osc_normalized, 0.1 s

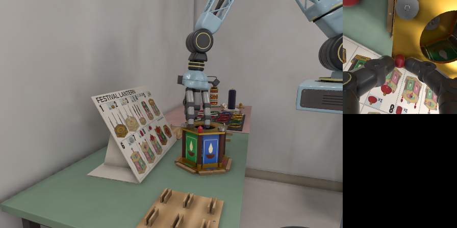R 519 296 165, 7 7 -100, -74 67 0, 11, tips 0 -19 175, 30 95 176, 0 16 178, -30 95 176. Camera 108 1027 357, 55 -81 -21, -83 -57 0

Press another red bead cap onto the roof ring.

[0.000, -0.001, 0.004, 0.000, 0.000, 0.000, 0.84, 0.000, 0.000, 0.000, 0.000, 0.000, 0.000, 0.000, 0.000, 0.000, 0.000, 0.000, 0.000]
